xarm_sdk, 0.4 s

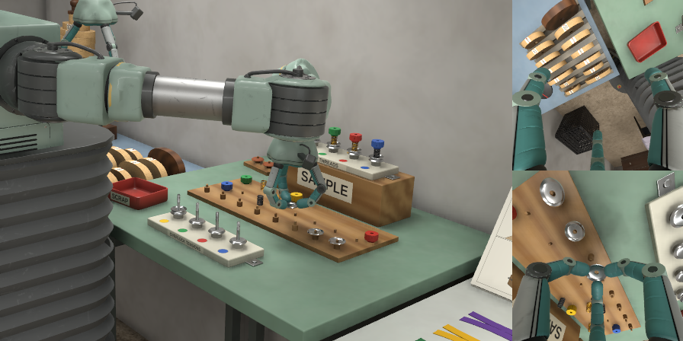R 488 -294 59, 0 0 -100, -57 82 0, 24, tips 0 -21 133, 16 10 133, -17 9 133. L 382 231 260, 0 0 -100, 0 -100 0, 142, tips 0 82 147, 71 -41 147, -71 -41 147. Base. Camera -494 -1268 559, 64 70 -30, 75 -66 4
right.set_servo_cartesian([487.9, -293.7, 59.1, 179.9, 0.0, -145.5])
right.set_gripper_position(141)
right.move_thumb(0.0, -21.4, 132.7)
right.move_index(16.0, 9.8, 132.7)
right.move_middle(-17.0, 9.1, 133.1)
left.set_servo_cartesian([382.2, 230.7, 260.2, -179.9, 0.2, 0.1])
left.set_gripper_position(850)
left.move_thumb(0.0, 82.0, 146.6)
left.move_index(71.1, -41.0, 146.5)
left.move_middle(-71.1, -41.0, 146.5)
base.move(0.0, 0.0, 0.0)

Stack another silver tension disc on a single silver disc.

right.set_servo_cartesian([411.9, -237.4, 89.7, 180.0, 0.1, -148.0])
right.set_gripper_position(54)
right.move_thumb(0.0, -14.4, 128.7)
right.move_index(7.1, 3.9, 126.9)
right.move_middle(-7.4, 3.7, 126.8)
left.set_servo_cartesian([381.9, 230.9, 260.3, -180.0, 0.1, 0.1])
